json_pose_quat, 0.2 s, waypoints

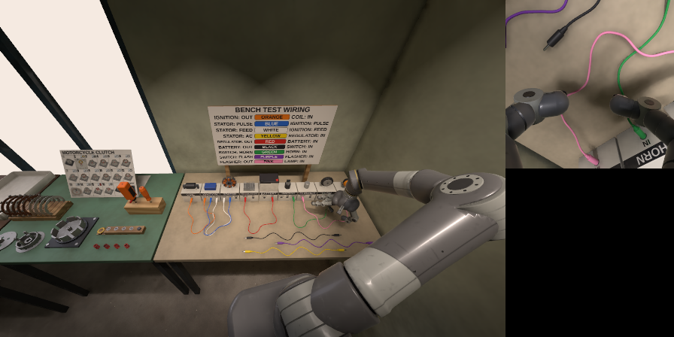R 428 -408 96, 4 0 -100, 84 55 3, 40, tips 0 -33 158, 30 122 159, 0 31 160, -30 120 161. Base. Camera 21 137 907, 71 -17 -68, -23 -97 0
{"arm": {"position": [0.428, -0.408, 0.096], "rotation": [0.019, 0.476, 0.879, 0.008], "gripper": 0.040, "thumb": [0.000, -0.033, 0.158], "index": [0.030, 0.122, 0.159], "middle": [0.000, 0.031, 0.160], "ring": [-0.030, 0.120, 0.161]}, "base": [0.000, 0.000, 0.000]}

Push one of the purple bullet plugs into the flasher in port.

{"arm": {"position": [0.390, -0.440, 0.092], "rotation": [0.016, 0.579, 0.815, 0.005], "thumb": [0.000, -0.034, 0.159], "index": [0.030, 0.126, 0.156], "middle": [0.000, 0.030, 0.160], "ring": [-0.030, 0.125, 0.157]}}
